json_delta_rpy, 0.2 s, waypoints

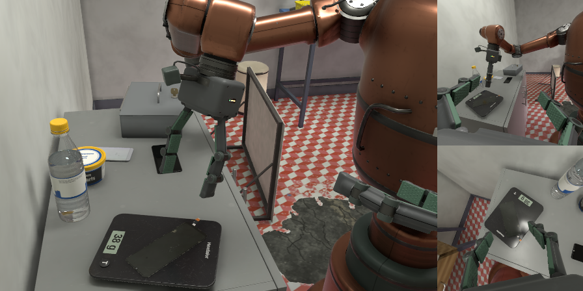R 626 -204 957, 35 3 -94, 8 -100 0, 92. L 531 76 1047, -17 -98 -11, -90 20 -38, 138. Camera 993 260 1356, -60 -63 -50, -74 67 4

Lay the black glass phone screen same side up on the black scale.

{"done": true}
